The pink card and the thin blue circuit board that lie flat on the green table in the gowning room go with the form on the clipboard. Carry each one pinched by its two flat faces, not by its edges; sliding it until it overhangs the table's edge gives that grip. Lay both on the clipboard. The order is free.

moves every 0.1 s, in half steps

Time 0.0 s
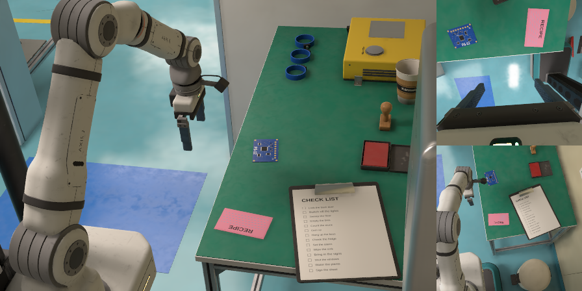C537 R464744588500600499476499403110e431630521

R500500500500500500460
R502502498498498500460
R505506493498494498460
R509512486493486495460
R514518479489476494460
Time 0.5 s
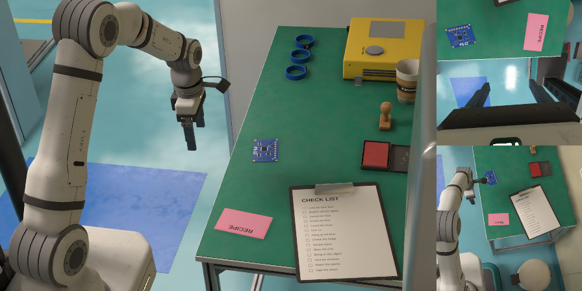C537 R465746586502600496483496402082e431631522

R517522474486470493460
R520526471484468491460
R520526471484468491460
R521526473484468491460
R520526471484468491460
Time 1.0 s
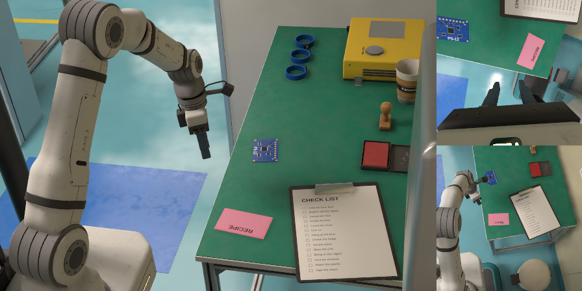C537 R470752580511598485509484402041e433633525

R520526471484468491460
R520524471484468491500
R520524471484468493500
R520526471484468493500
R521526473484468491500
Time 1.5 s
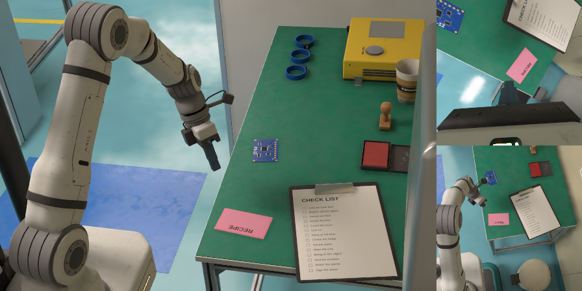C537 R476760571525594475538467414000e434636528

R521524475486468491500
R521524473486468491500
R521524473484468491500
R521526473484468491500
R521524475484468491500
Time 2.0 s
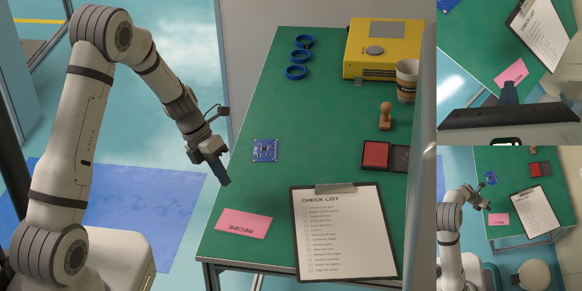C537 R481766565539588472556454432000e435639531

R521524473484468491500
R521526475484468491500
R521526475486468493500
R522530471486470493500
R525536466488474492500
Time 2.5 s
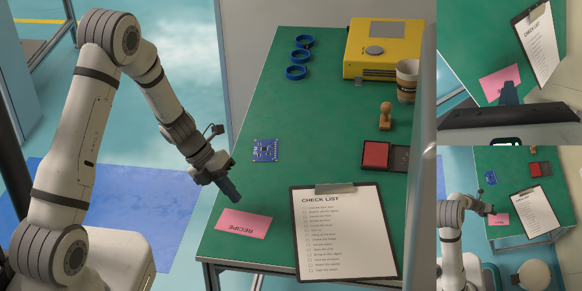C537 R487773558553581474569441458000e437643534

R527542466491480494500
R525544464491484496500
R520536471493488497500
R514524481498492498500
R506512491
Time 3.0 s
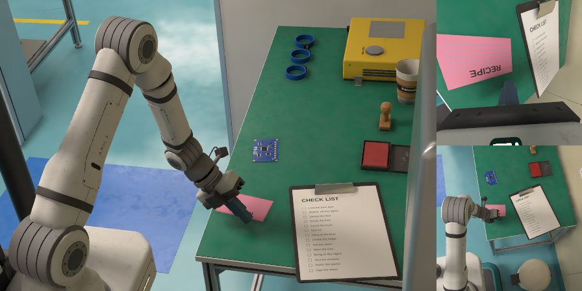C537 R494783550559577477572436472000e444649537

hold
hold
hold
R500496500
R497484503
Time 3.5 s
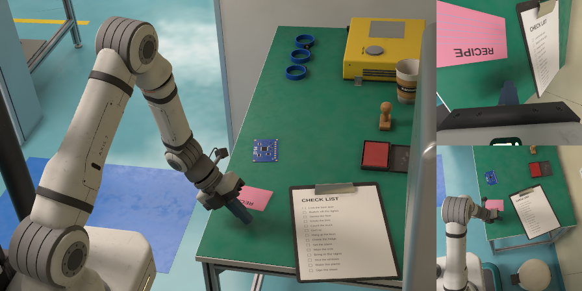C537 R494783550560577477572436472000e444649537

R494468509
R491454526498502498500
R495450544
R506472566500502500500
R516498576500502500500
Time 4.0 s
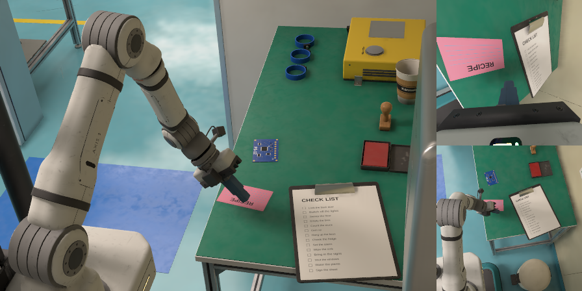C537 R493773561560577476571436471000e439645536

R515530568500502500500
R508548549500502500500
R504544528
R501530516
R499516506
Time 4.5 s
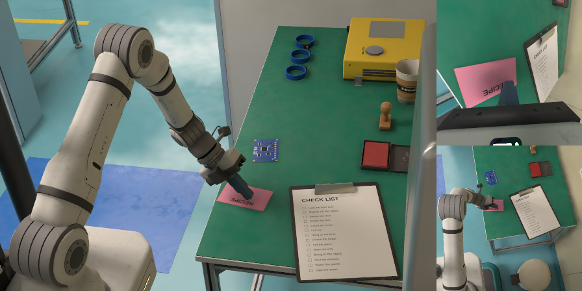C537 R495783571559577475571436471000e441656544

hold
hold
hold
R500500502
R499504506
R500508508
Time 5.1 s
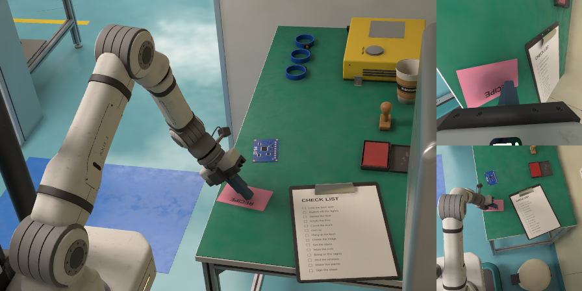C537 R495784571559577475571436471000e441657545

R500508508
R500506508
R500508508
R501510506
R500510502
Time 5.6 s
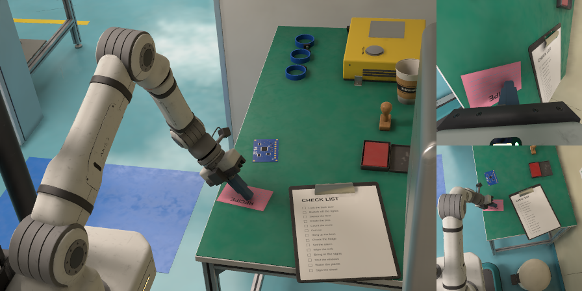C537 R495786573559576475571435471000e441660546

R500498500
hold
hold
hold
hold
hold
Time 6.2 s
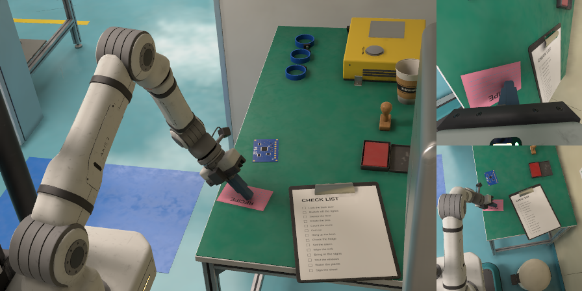C537 R495785573559577475571436471000e441659546

R491502498500498500500
R483504496500496500500
R468506493500492500500
R457506491500488500500
R451506490500488500500
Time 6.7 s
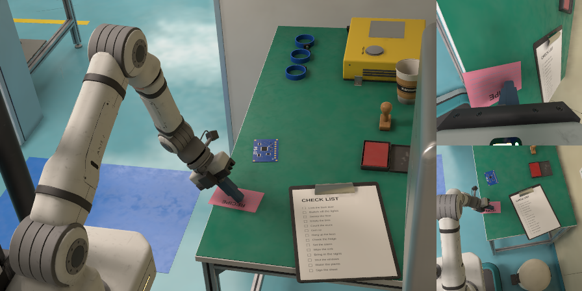C537 R488785572562576479572435476000e437657547

R453504490500488502500
R459506490500490502500
R468506493498492502500
R476506495498494502500
R485506497
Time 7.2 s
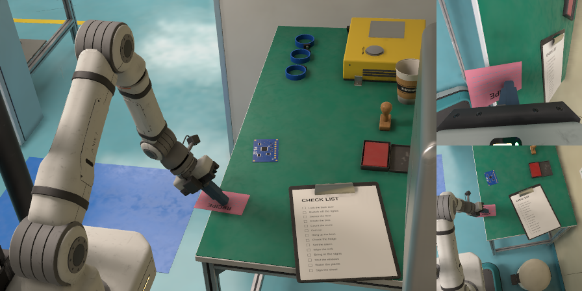C537 R479785570563576484573435481000e431655547

R493506497500498502500
hold
hold
hold
R498492500499502496500
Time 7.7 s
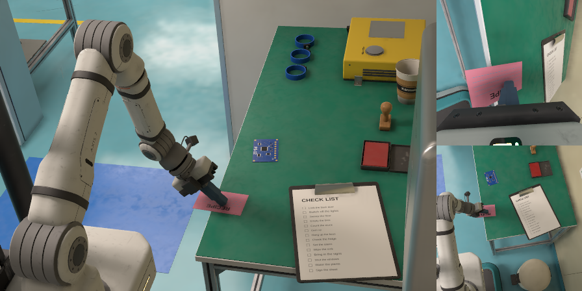C537 R479785570563576484574435482000e431654547

R494482501496502491500
R475482509494502481500
R457488517492504473500
R442494525491504469500
R438496525491504467523
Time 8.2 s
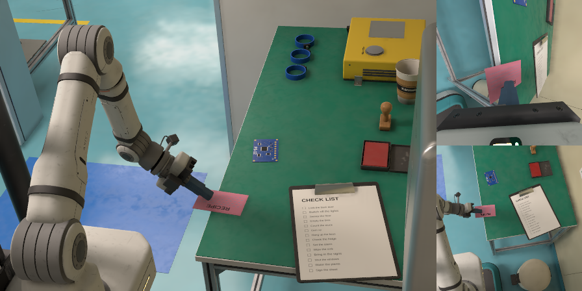C537 R469782574578559478557420484000e420659553

R439500523491504467500
R445506520489504468500
R458518515489504468500
R473528510492504471500
R487528505493502479500
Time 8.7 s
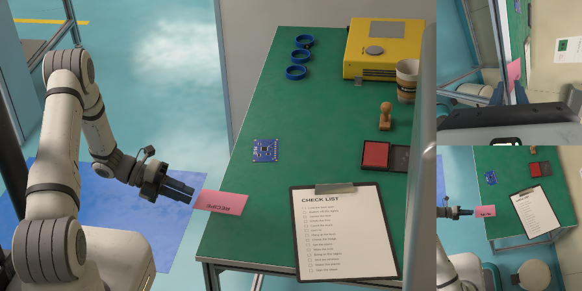C537 R457786578590533471532406490023e405677563

R494520501495500485500
R498510500498500492500
hold
hold
hold
R505498497499500494500
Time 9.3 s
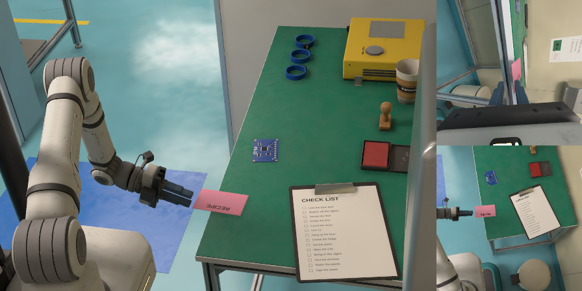C537 R457788578591528471527404491023e404683565

R513498495496500489500
R523498493493500479500
R529498492492500473500
R529498490490500473500
R523498493491498477500
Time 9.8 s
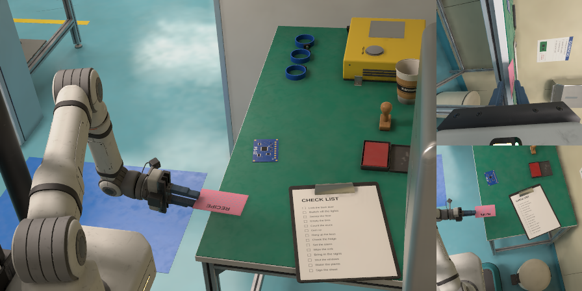C537 R463787576595509470509400497023e407693567

R515498495494498483500
R509498496498500490500
R503498497499500496500
R502500500
hold
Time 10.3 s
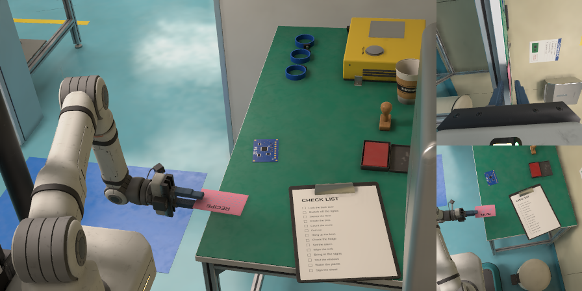C537 R465787575595500470500400500023e408697568

R500500500500500500477
hold
hold
hold
hold
hold
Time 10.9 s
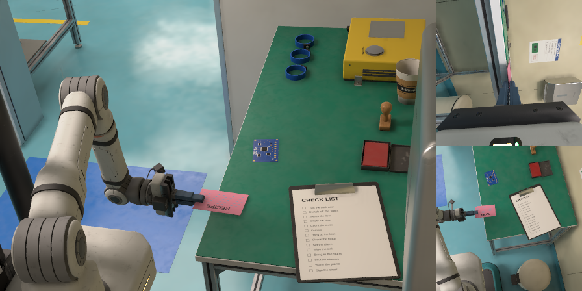C537 R465787575595500470500400500002e408697568

hold
hold
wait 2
R500488500
R504472499501498504500
R516448499503492512500
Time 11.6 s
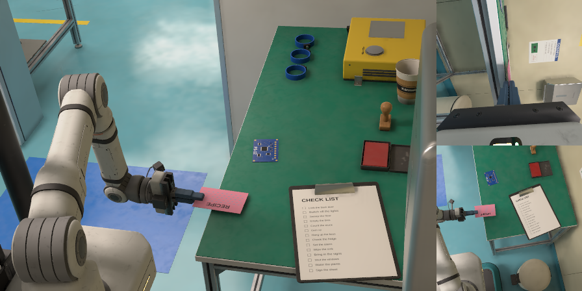C537 R465784575596501471501400500001e408694567

R530432496504488518500
R547432490504486520500
R560442485504486520500
R576462482504486518500
R587480477501488516500
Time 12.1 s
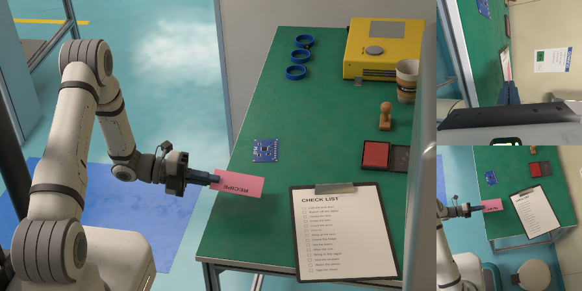C537 R479769573597518483518402498001e418669558

R595492474501490514500
R597496473503492512500
R597496473503492512500
R597496473503492512500
R596496471503492512500
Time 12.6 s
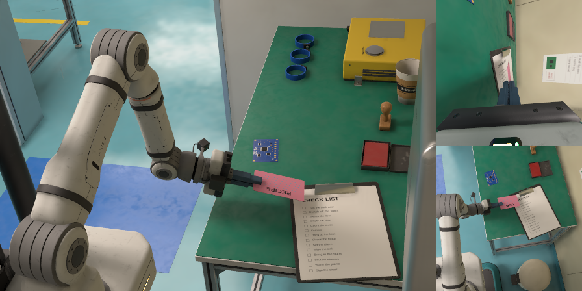C537 R502768567595529491529404498001e439661548

R594498472502492510500
R587504475502492510500
R575514480502492508500
R562522483501496506500
R548528486501498504500
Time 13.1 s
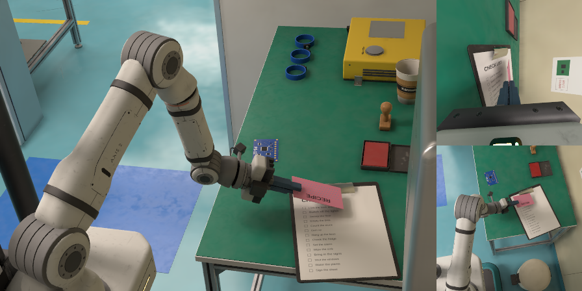C537 R527771560592538497538408499001e455660538

R531524491
R517516494
R508508498
hold
hold
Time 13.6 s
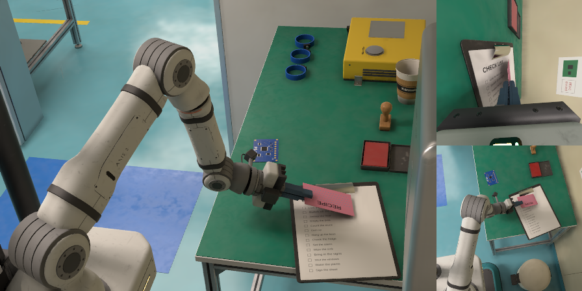C537 R532775559592539498539408499001e460663537

hold
R500500500
R500506500500498500500
R500510500
R500512498
R500512500
R500512500
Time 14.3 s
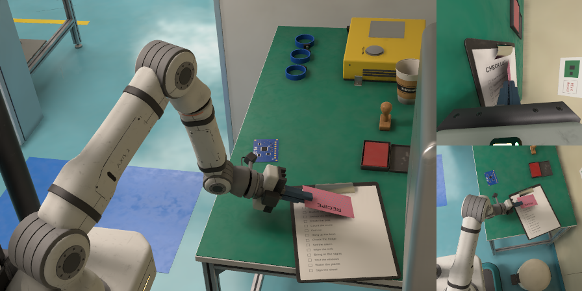C537 R532777559592539499539408499001e460665538

R500498500
hold
hold
hold
hold
hold
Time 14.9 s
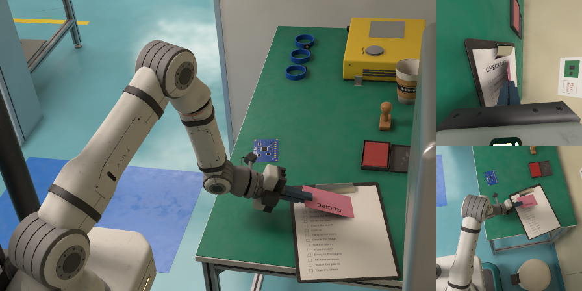C537 R532777559592539499539408499001e460665538

R500500500500500500521
hold
hold
hold
hold
hold
